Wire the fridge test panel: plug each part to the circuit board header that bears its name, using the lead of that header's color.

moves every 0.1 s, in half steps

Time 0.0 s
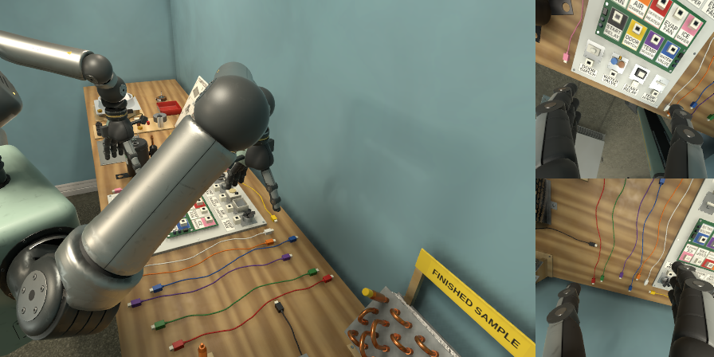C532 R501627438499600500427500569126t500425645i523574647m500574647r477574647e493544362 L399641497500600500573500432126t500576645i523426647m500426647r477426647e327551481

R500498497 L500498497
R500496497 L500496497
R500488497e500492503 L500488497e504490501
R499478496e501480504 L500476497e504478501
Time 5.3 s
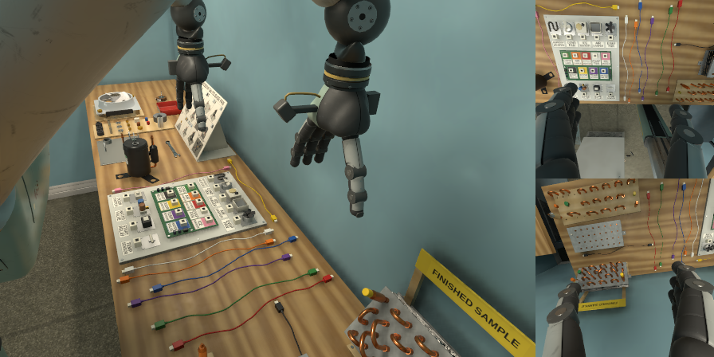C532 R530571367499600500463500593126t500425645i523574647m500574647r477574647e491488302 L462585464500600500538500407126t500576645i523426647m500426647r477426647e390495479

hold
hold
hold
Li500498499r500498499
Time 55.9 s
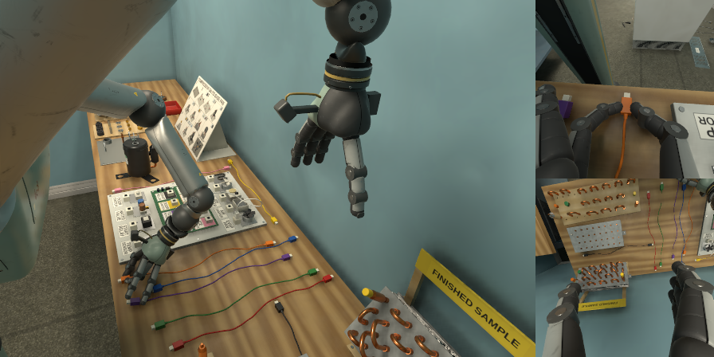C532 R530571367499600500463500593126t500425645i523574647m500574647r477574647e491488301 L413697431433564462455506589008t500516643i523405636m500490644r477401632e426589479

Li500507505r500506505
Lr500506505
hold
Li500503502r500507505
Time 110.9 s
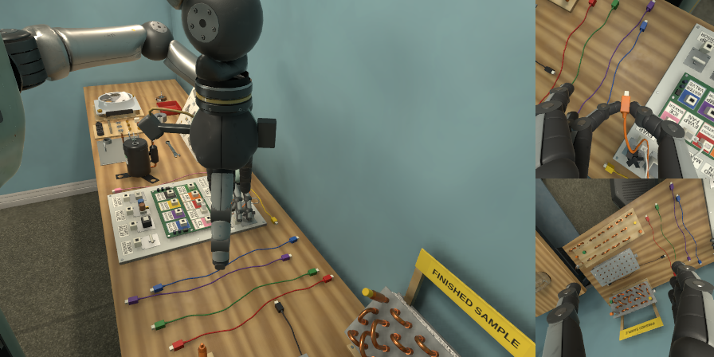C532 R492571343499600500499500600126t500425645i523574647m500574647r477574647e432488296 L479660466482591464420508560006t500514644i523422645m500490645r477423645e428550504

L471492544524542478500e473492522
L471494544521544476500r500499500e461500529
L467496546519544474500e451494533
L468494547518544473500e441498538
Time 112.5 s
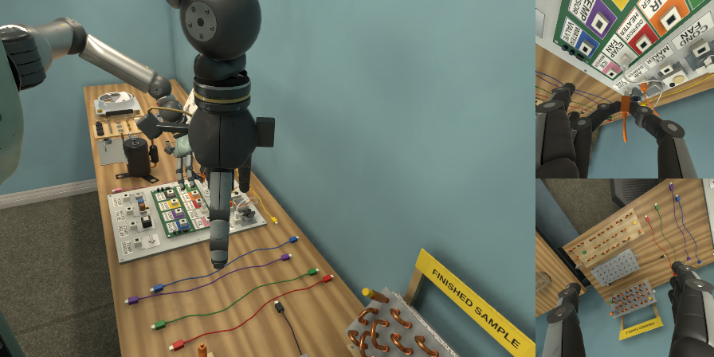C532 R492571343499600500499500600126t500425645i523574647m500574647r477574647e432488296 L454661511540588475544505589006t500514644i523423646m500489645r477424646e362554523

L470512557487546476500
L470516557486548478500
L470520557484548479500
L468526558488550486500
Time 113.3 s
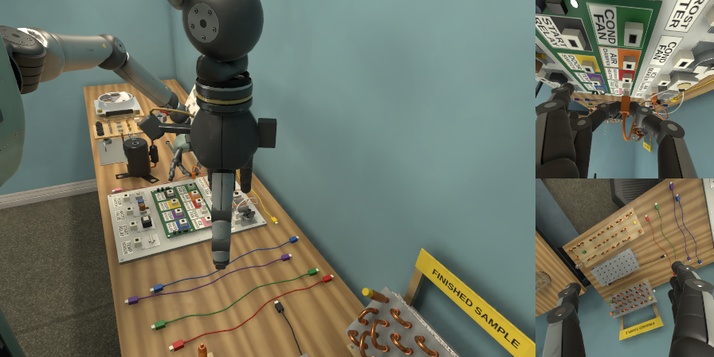C532 R492571343499600500499500600126t500425645i523574647m500574647r477574647e432488296 L442673536526572436592502540006t500513644i523422645m500490645r477423646e390566521

L489530509t500471483i500502500m500541471r500502501
L492518503t500477487i500503501m500534478r500503501
L496508499t500480490m500530483r500502501
L499502499i500499500r500500499
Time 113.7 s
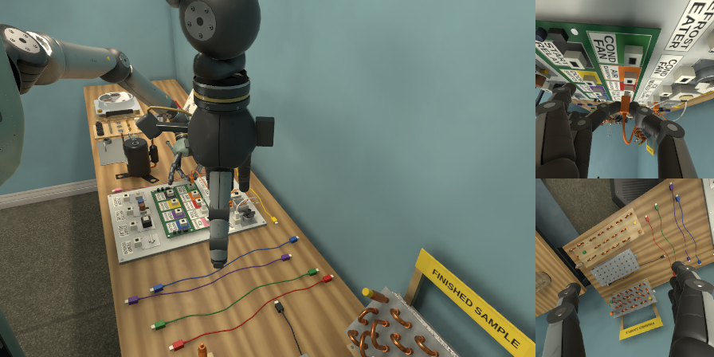C532 R492570343499600500499500600126t500425645i523574647m500574647r477574647e432488295 L440678537525572436592502539006t500513644i523424646m500489645r477425646e392573519

hold
L499498499
hold
L497498497m500531482r500498500
hold
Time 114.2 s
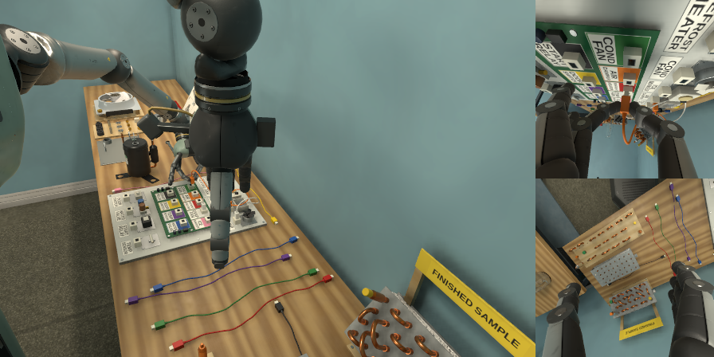C532 R492571343499600500499500600126t500425645i523574647m500574647r477574647e432488296 L440679537525572436592502539006t500513644i523423646m500489646r477424645e392573519

hold
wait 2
L497496497500502500500
hold
hold
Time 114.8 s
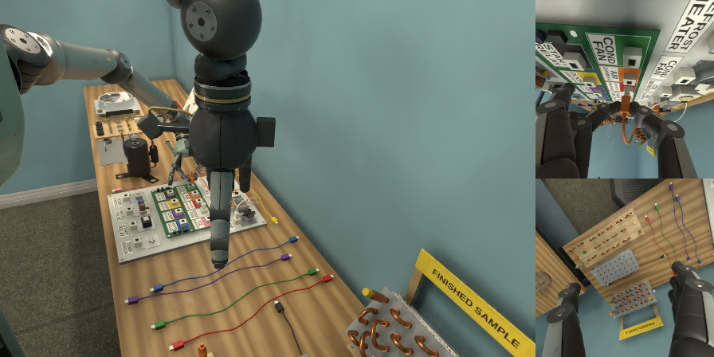C532 R492571343499600500499500600126t500425645i523574647m500574647r477574647e432488296 L440679537525572436592502538006t500513644i523423646m500489646r477422645e392573518

L501508499507500504500
L506518497513500510500
L511518489514502511500
L510514481513502510500
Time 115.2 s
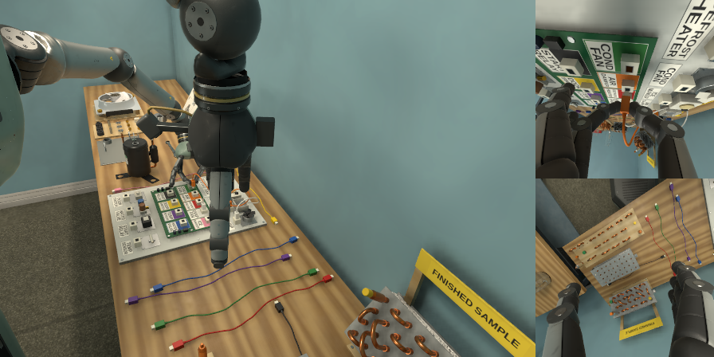C532 R492570343499600500499500600126t500425645i523574647m500574647r477574647e432488296 L441682537520578441592505538006t500513644i523423646m500489646r477422645e395571518

L508506480
L505500480503500503500
L503498486
L500500494
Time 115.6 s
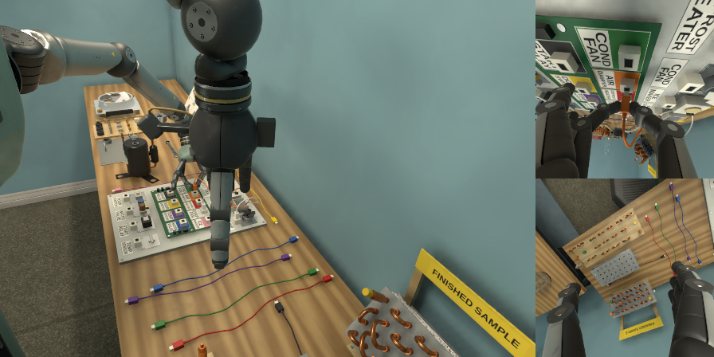C532 R492571343499600500499500600126t500425645i523574647m500574647r477574647e432488296 L443684534518581444592506538006t500513644i523423646m500489646r477422645e397568519

L499502496
L499504496
L497504497
L497504497
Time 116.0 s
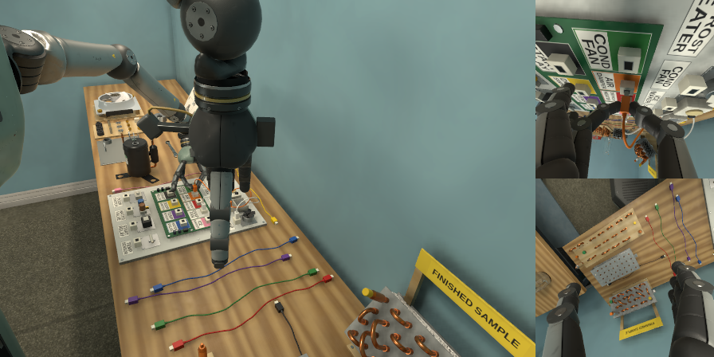C532 R492571343499600500499500600126t500425645i523574647m500574647r477574647e432488296 L443685533518580443592506538006t500513644i523423646m500489646r477422645e397570518

L499506499499500499500t500478488i500499499m500534479
L499508501496500499500t500474485m500539473
L501512501490500499500t500470482m500544467
L500516500489500500500t500466478m500547460
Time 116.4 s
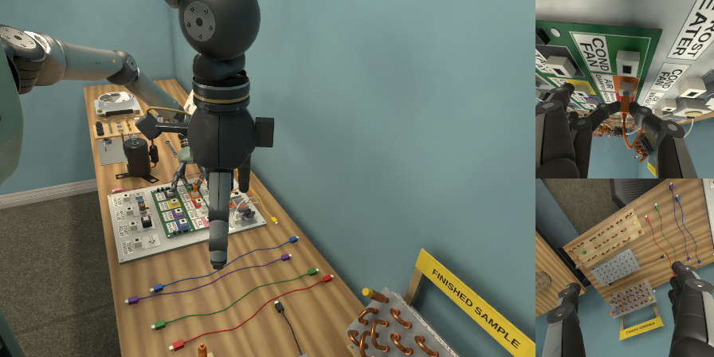C532 R492570343499600500499500600126t500425645i523574647m500574647r477574647e432488296 L443686534519579441592506538006t500513644i523423645m500489645r477422645e398575516

L496514499492500500500t500464474m500551453
Lt500461470m500553446
Lm500553447
Lt500462471
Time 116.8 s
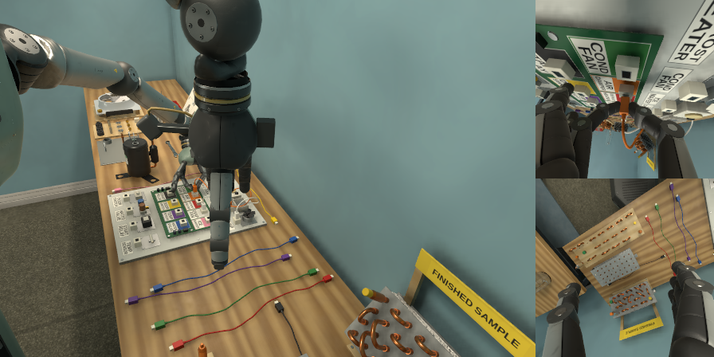C532 R492571343499600500499500600126t500425645i523574647m500574647r477574647e432488296 L443686534519575437592508537005t500512643i523422645m500489645r477422645e398581514

Lt500462472m500553448
hold
hold
L497514494501500499500
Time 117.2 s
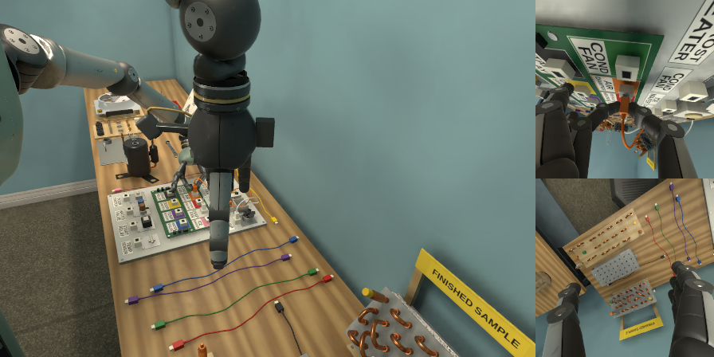C532 R492571343499600500499500600126t500425645i523574647m500574647r477574647e432488296 L443687534519575437592508537005t500512643i523422645m500489645r477422645e398581514

L497518494501500496500
L497522494t500461471
L497526494
L497520494
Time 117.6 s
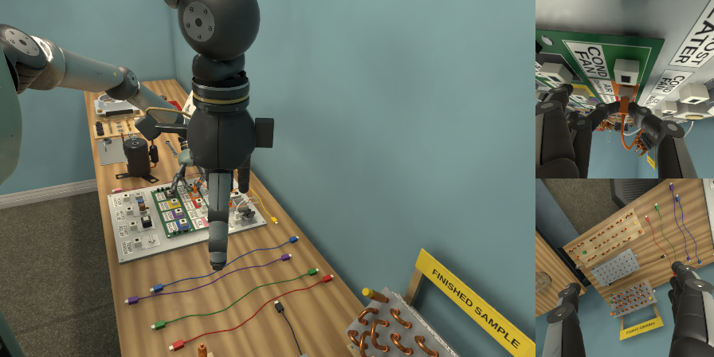C532 R492570342499600500499500600126t500425645i523574647m500574647r477574647e432488296 L443688534520575437592506537005t500511643i523421644m500489645r477422645e398584513

hold
hold
hold
hold
hold
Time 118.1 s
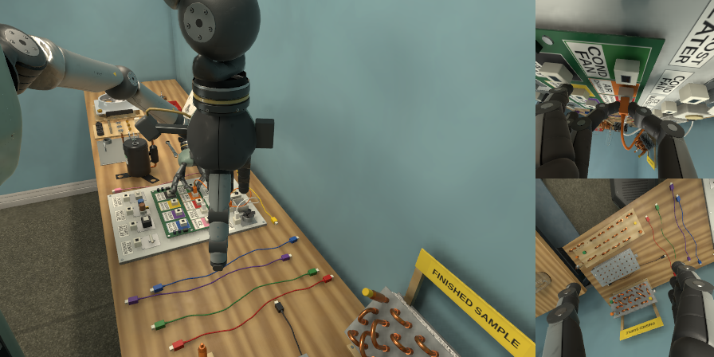C532 R492571342499600500499500600126t500425645i523574647m500574647r477574647e432488296 L443688534520575437592507538005t500511643i523421644m500489645r477422645e398584513

L497508497501500499500
L497496497503500497500
L497496497
L497496497
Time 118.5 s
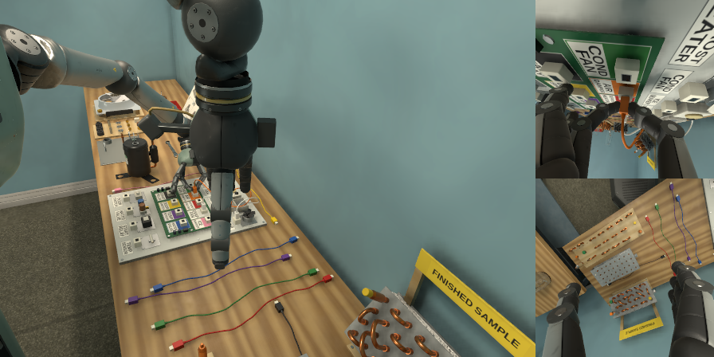C532 R492571344499600500499500600126t500425645i523574647m500574647r477574647e432488296 L443688534521575438592506538005t500511643i523421644m500489645r477422645e397580515

hold
hold
L497496497
hold
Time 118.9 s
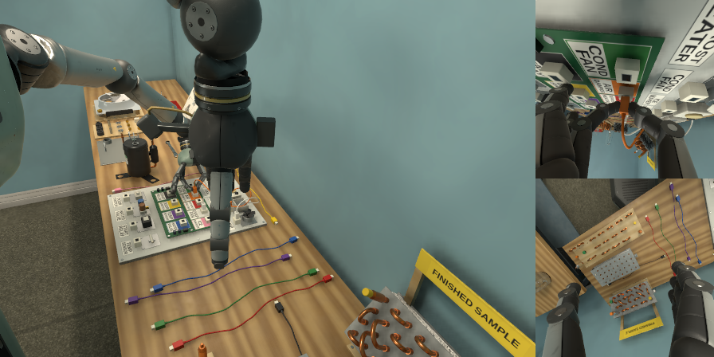C532 R492570343499600500499500600126t500425645i523574647m500574647r477574647e432488296 L443688534521576438592506538005t500512643i523422645m500489645r477422645e397580515

hold
hold
hold
hold
Lt500491494i500488493m500527483r500487493
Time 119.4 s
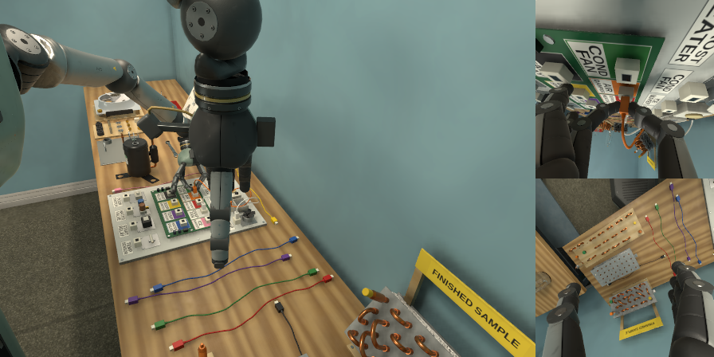C532 R492570343499600500499500600126t500425645i523574647m500574647r477574647e432488296 L443687534521576438592506538005t500512643i523422645m500489645r477422645e397579515

Lt500524499i500477485m500489498r500476484
Lt500523497i500475482r500476484
Lt500523496i500481486m500488497
Lt500508500i500491492m500485501
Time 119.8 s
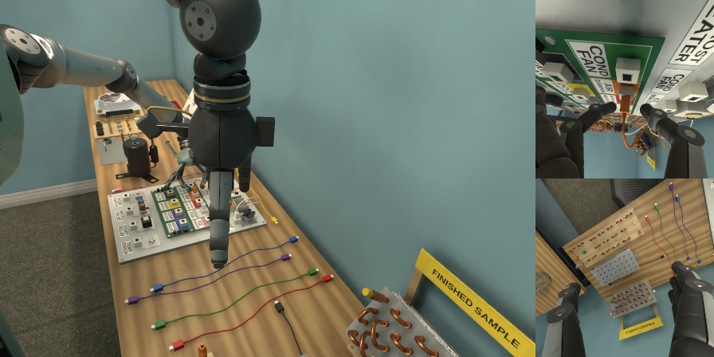C532 R492570343499600500499500600126t500425645i523574647m500574647r477574647e432488296 L443687534521576438592505538036t500533640i523395627m500479642r477397629e397579515

Lt500497503i500498499m500493503
Lt500492504i500502502m500497504
Lm500502503
hold
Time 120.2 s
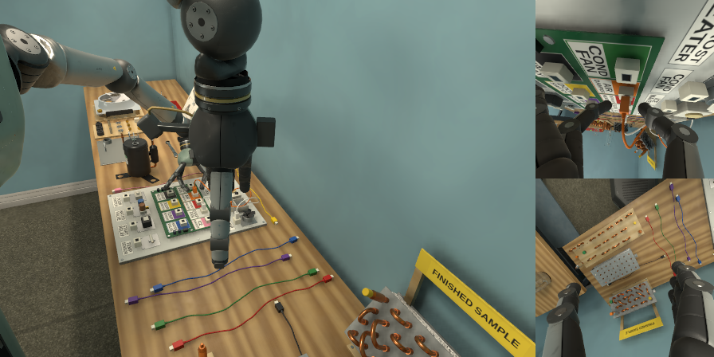C532 R492571343499600500499500600126t500425645i523574647m500574647r477574647e432488296 L443687534521576438592505538036t500528644i523396628m500474646r477396628e397579515

hold
Lt500499501
hold
L497492497t500501500i500501501m500498500r500501501
L492472509
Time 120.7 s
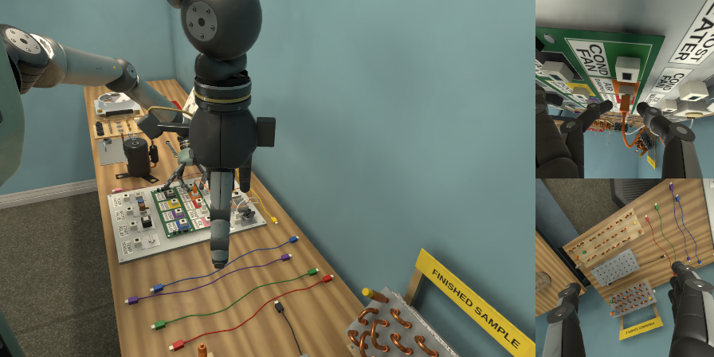C532 R492571343499600500499500600126t500425645i523574647m500574647r477574647e432488296 L443687534521576438592505538034t500527645i523397628m500475647r477396628e396579516

L483448523
L468426533t500501500
L455416535500498500500
L438420532500492500500
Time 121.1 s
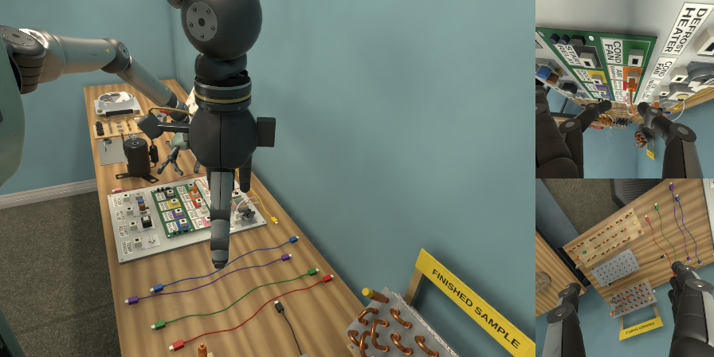C532 R492571343499600500499500600126t500425645i523574647m500574647r477574647e432488296 L437674541522576438592505539036t500528645i523398629m500473647r477397629e391566520

L428432525499486499500
L415442515499482499500
L397450509499478499500e400470509
L381458499504474504500e377460500
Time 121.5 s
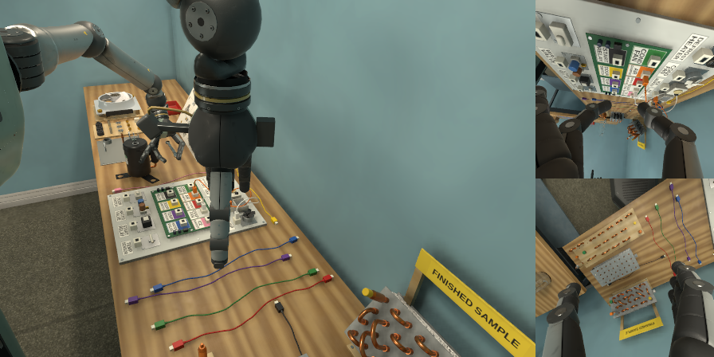C532 R492571343499600500499500600126t500425645i523574647m500574647r477574647e432488296 L417662545531575442585505552037t500528645i523398629m500473647r477397629e374556523

L368466501516472512500
L387482496527474521500
L412502487536478532500
L428510486540480539500
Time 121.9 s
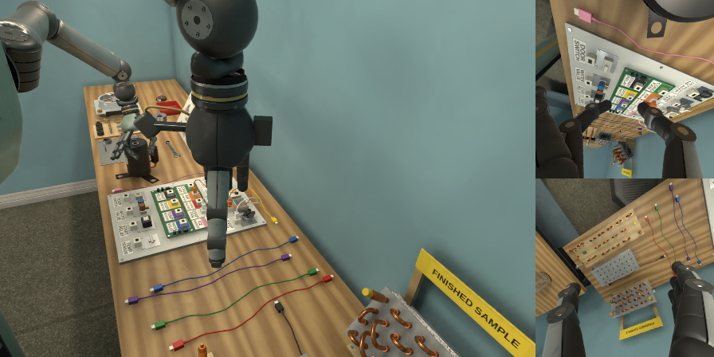C532 R491570343499600500499500600126t500425645i523574647m500574647r477574647e432488296 L394660545525591466572506569037t500528645i523398629m500473647r477397629e346544519

L439516485539482543500
L443520490537482545500
L446524489539484546500e503492500
L449528487537486548500e526506511
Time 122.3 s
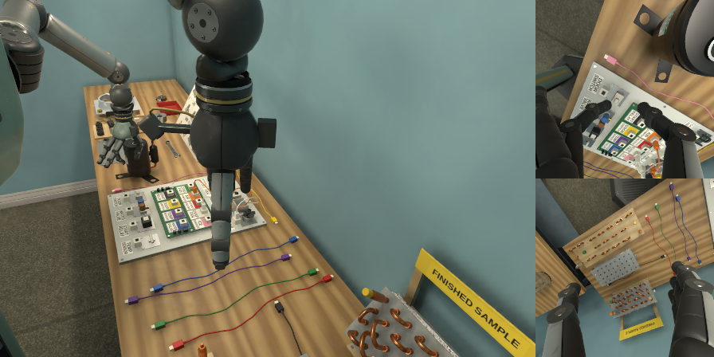C532 R492571343499600500499500600126t500425645i523574647m500574647r477574647e432488296 L381665543495600495561507579037t500528645i523398629m500473647r477397629e340539516

L452534487536486549500
L457540489535486548500
L462546488532486548500
L469552489529488545500
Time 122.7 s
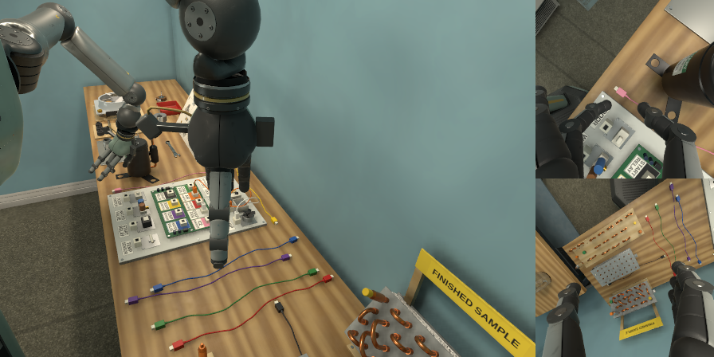C532 R492570343499600500499500600126t500425645i523574647m500574647r477574647e432488296 L372674541461591516550506587037t500528645i523398629m500473647r477397629e356545522

L476554490525490541500
L483548492517492531500
L489536495509496517500
L490526496504498507500
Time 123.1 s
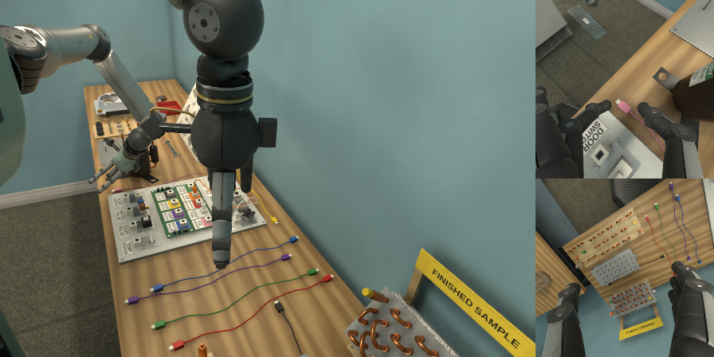C532 R492571343499600500499500600126t500425645i523574647m500574647r477574647e432488296 L369683541444579524545505589037t500528645i523398629m500473647r477397629e378558523

L494514497
L497508497501500501500
hold
hold
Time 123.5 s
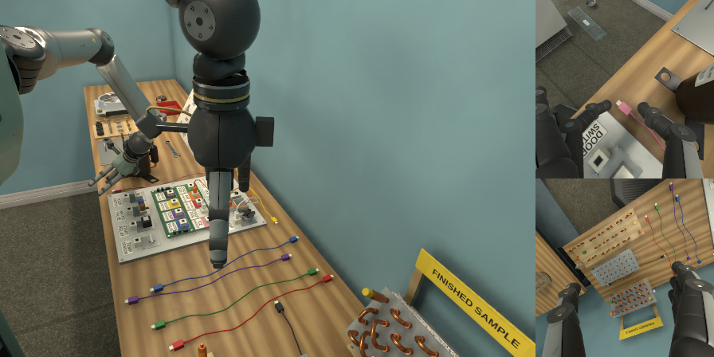C532 R492570343499600500499500600126t500425645i523574647m500574647r477574647e432488296 L368685540443579525545505589037t500528645i523398629m500473647r477397629e381560523

hold
hold
L497498497
hold
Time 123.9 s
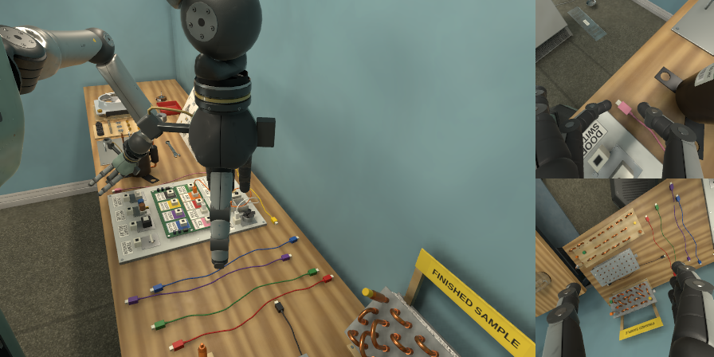C532 R492571343499600500499500600126t500425645i523574647m500574647r477574647e432488296 L368685540443579524545505589037t500528645i523398629m500473647r477397629e381560523

L497506497497500494500
L496518499494500483500
L493528499493498476500
L493536499491498472500
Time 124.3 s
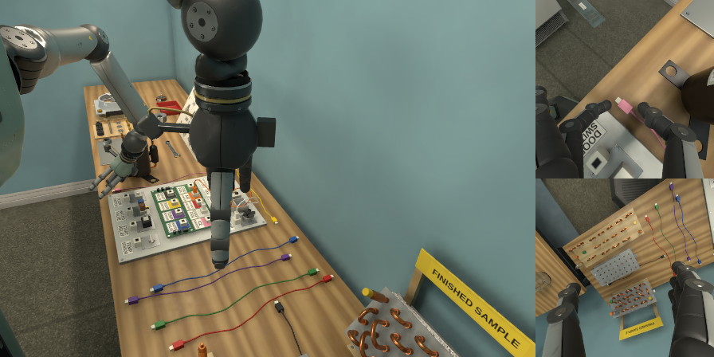C532 R492571343499600500499500600126t500425645i523574647m500574647r477574647e432488296 L368690540453586520545503589037t500528645i523398629m500473647r477397629e377558523

L496538499491500475500
L496530499494500486500
L499524499
L500518497500500497500
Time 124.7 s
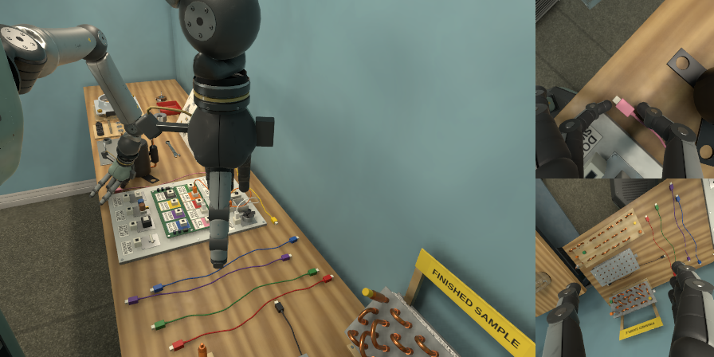C532 R492570343499600500499500600126t500425645i523574647m500574647r477574647e432488296 L367696541461590518545502589035t500527644i523398629m500474646r477397629e376558523

L499516496
Lt500502501
hold
Lt500502502
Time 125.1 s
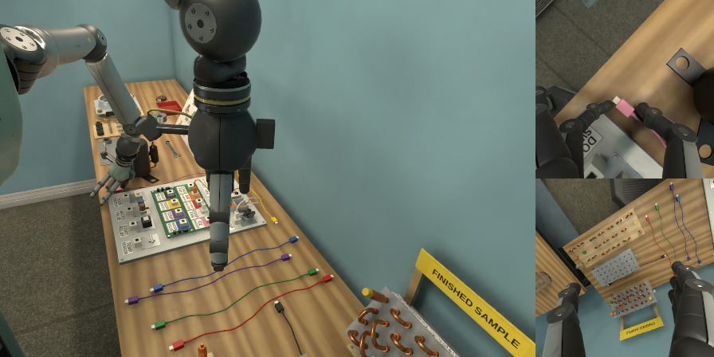C532 R492571343499600500499500600126t500425645i523574647m500574647r477574647e432488296 L367696541462591519545500589034t500527644i523398629m500475646r477397629e376558523

hold
L500510494t500500502m500502501
L500506494t500498501m500504500
L500502497t500497501m500504500
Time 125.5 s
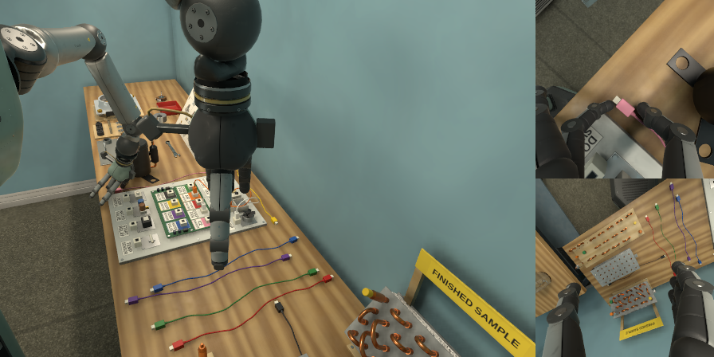C532 R492571343499600500499500600126t500425645i523574647m500574647r477574647e432488296 L367696541462591519545500589032t500527644i523398629m500477646r477397629e375558523

Lt500496500m500505500
Lt500496500m500504500
Lt500496500m500504500
Lm500500501
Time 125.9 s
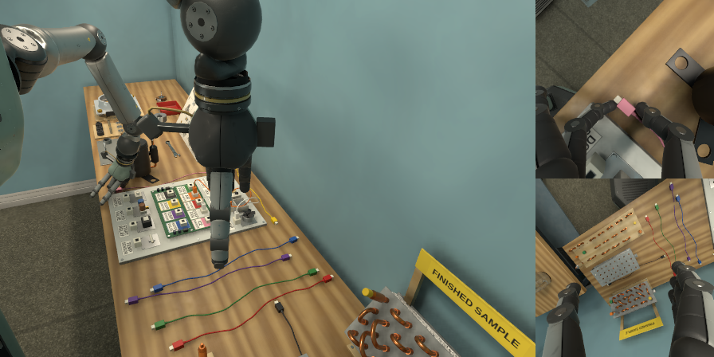C532 R492571343499600500499500600126t500425645i523574647m500574647r477574647e432488296 L368696541462591519545500589027t500525645i523398629m500481647r477397629e375558523

Lt500498500m500504499
L497500494497506500500t500493498i500504504m500511496r500503502
L496496496497516500500t500488496i500506505m500519492r500506505
L494494500499528501500t500487496i500506505r500506505
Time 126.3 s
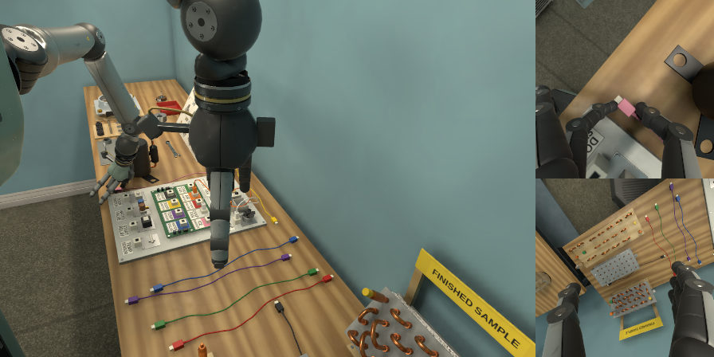C532 R492571343499600500499500600126t500425645i523574647m500574647r477574647e432488296 L367696541464591521552501586023t500524644i523402633m500483646r477401632e374557523

L494494503499536501500t500489497i500506505m500515495r500506505
L493494504500540500500t500493498i500506505m500509497r500506505
L490496504501540499500t500495499i500507505m500507498r500507505
L490496504501540499500m500509497r500506504
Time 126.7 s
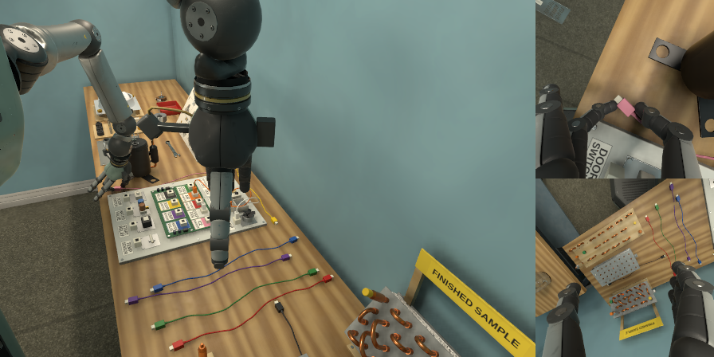C532 R492570343499600500499500600126t500425645i523574647m500574647r477574647e432488296 L366695542471591530574502567024t500524644i523409639m500482646r477409638e372555524

L493498504500540500500m500508498
L492498506500540500500i500504502r500504502
L493498504501538499500i500504503r500504502
L493498504501540499500i500505503m500509497r500504502
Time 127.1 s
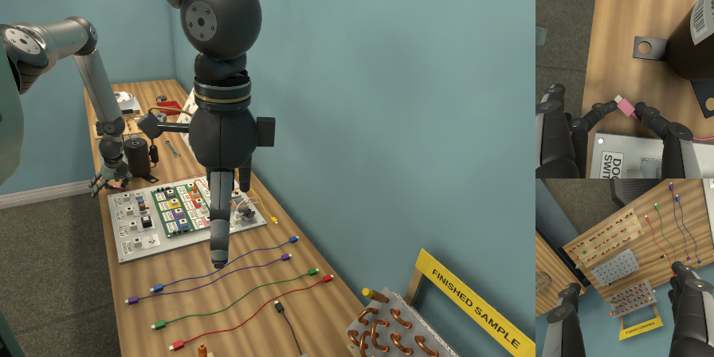C532 R492570343499600500499500600126t500425645i523574647m500574647r477574647e432488296 L365695544479591537589502546024t500524645i523413641m500482647r477414641e369553524

L493498504500540497500i500503502m500508497r500504502
L492498506500540497500i500499499m500509497r500504502
L492498506501540499500i500499499m500508497r500504502
L492498506500540500500
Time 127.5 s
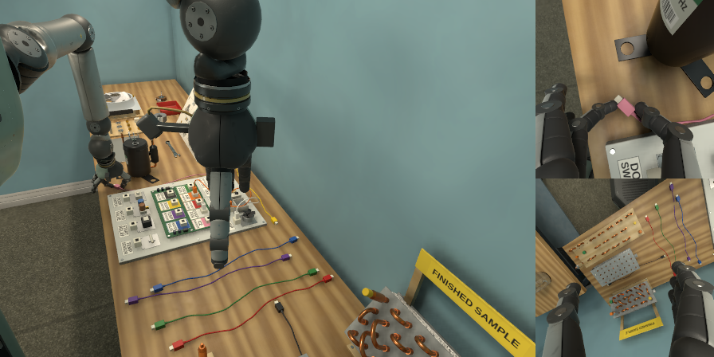C532 R492570343499600500499500600126t500425645i523574647m500574647r477574647e432488296 L364695546493591542599502513024t500524645i523415642m500482646r477418643e368552524

L492498506500540500500i500502501
L492498506501540499500
L492498506500540497500
L493498507500540497500
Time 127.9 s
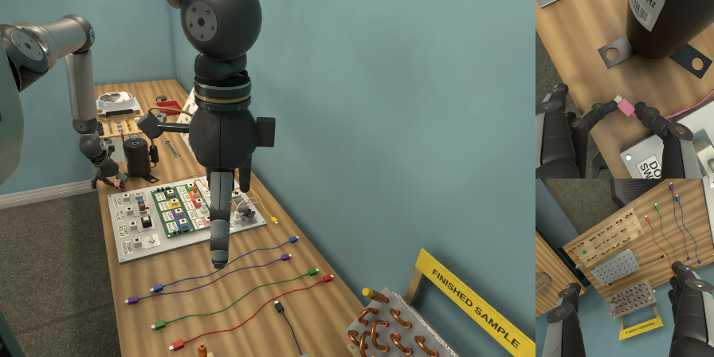C532 R492571343499600500499500600126t500425645i523574647m500574647r477574647e432488296 L363695548505591542599502483024t500524645i523416643m500482646r477419644e368552524

L492498506501540499500
L492498506500540500500
L490498507500540500500
L492500509501540499500
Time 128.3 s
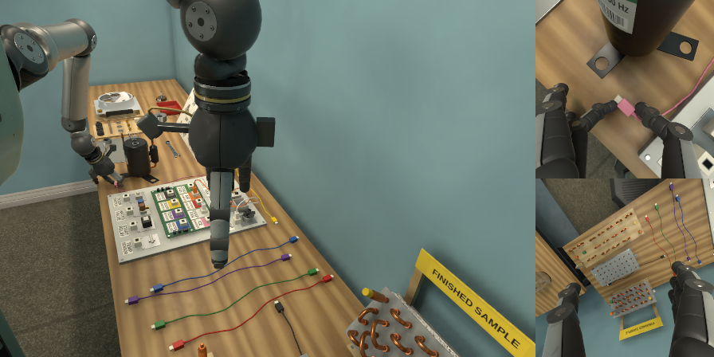C532 R492571343499600500499500600126t500425645i523574647m500574647r477574647e432488296 L362695549516591539591502458024t500524645i523416643m500482646r477419644e369555523

L492500506500540497500
L493502504500534497500
L494506503500526500500t500493498i500502501m500510497r500501500e501524496
L496508501500516500500t500492498m500512496r500503501
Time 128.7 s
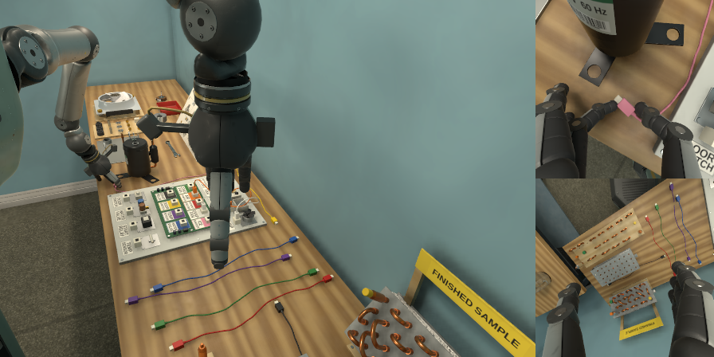C532 R492571343499600500499500600126t500425645i523574647m500574647r477574647e432488296 L361695551525591533576502435024t500524645i523417643m500482646r477418643e370559523

Lt500491497i500502501m500514495
L501504499500502497500t500489497i500502501m500516494r500504502
Lt500488496i500502501m500517493
Li500502501m500518493r500505503
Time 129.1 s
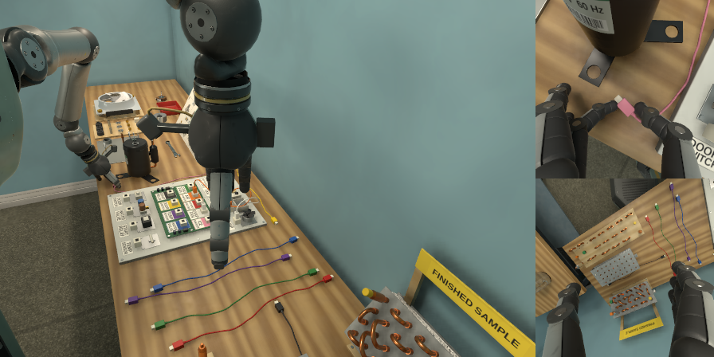C532 R492571343499600500499500600126t500425645i523574647m500574647r477574647e432488296 L361696550526591533575503434022t500523644i523419644m500483646r477417642e370560523

Lt500487496m500519492
hold
Lt500497499m500504499r500502501
Lt500504501i500499500m500493503r500500499
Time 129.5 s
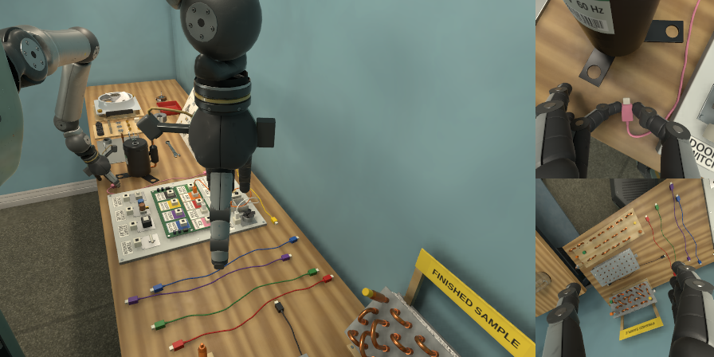C532 R492571343499600500499500600126t500425645i523574647m500574647r477574647e432488296 L361696550525591534575503434012t500519643i523420644m500489644r477417643e370560523

Lt500505501m500493502
Lt500505501m500494501
Li500501500m500496501r500501501
Lt500504500m500497500
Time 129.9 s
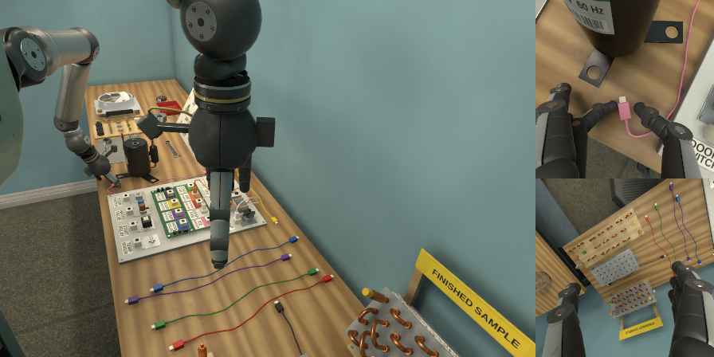C532 R492571343499600500499500600126t500425645i523574647m500574647r477574647e432488296 L361696551526591533575503434023t500522644i523419645m500482646r477416641e370560523

Lt500505500m500497500
Lt500505501
Lt500505501r500503502
hold
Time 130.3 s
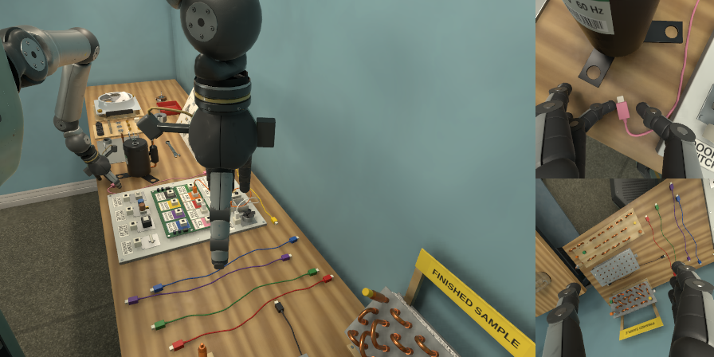C532 R492571343499600500499500600126t500425645i523574647m500574647r477574647e432488296 L361696551526591533575503434029t500526644i523420644m500479646r477416642e370561523

Lr500503502
Lr500503502
L500496500r500503502
L500482500
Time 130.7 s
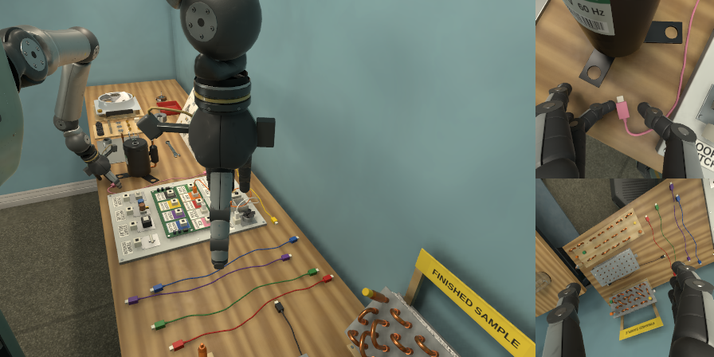C532 R492571343499600500499500600126t500425645i523574647m500574647r477574647e432488296 L361695551526591533575503434031t500528645i523420644m500479646r477417643e370560523

L500468500t500499500r500502501
L500460497t500497500i500496498m500499500r500497498
L499460496i500487492m500497500r500489493
L497468497i500486492r500487492
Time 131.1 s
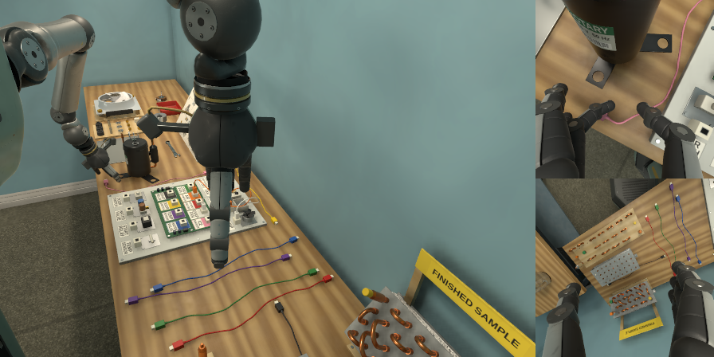C532 R492570343499600500499500600126t500425645i523574647m500574647r477574647e432488296 L361688551527591533575502434030t500527645i523415642m500478646r477415642e368552524

L499478499i500487491r500487491
L499488499i500489492r500489492
L497492500i500492494r500492493
Lr500495496
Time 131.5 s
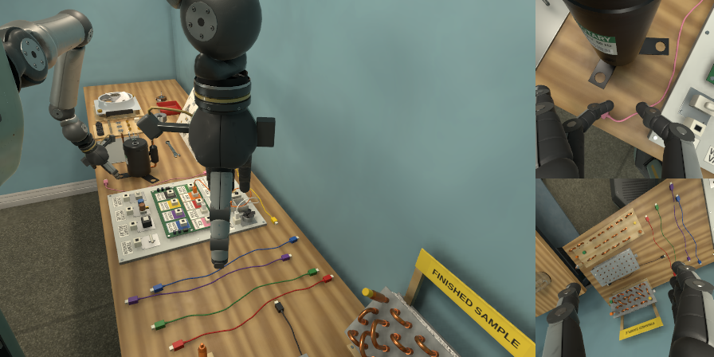C532 R492571343499600500499500600126t500425645i523574647m500574647r477574647e432488296 L361685551527591533575502434031t500526645i523400631m500476646r477400632e367549524

L499496499i500498498
Li500498498r500498499
hold
hold
